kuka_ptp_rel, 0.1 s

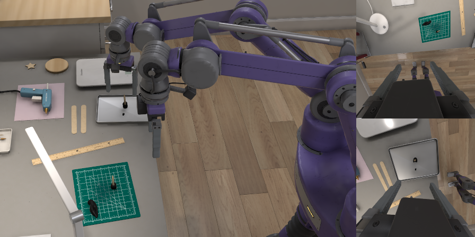R joints 26 49 109 2 86 84, 577 -466 131, 0 0 -100, -94 34 0, 80. L joints -16 21 84 -1 86 16, 522 28 367, 0 0 -100, 0 -100 0, 80. Torso joints 327. Camera 638 1022 1330, -13 -74 -66, -99 14 4

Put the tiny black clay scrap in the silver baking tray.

END
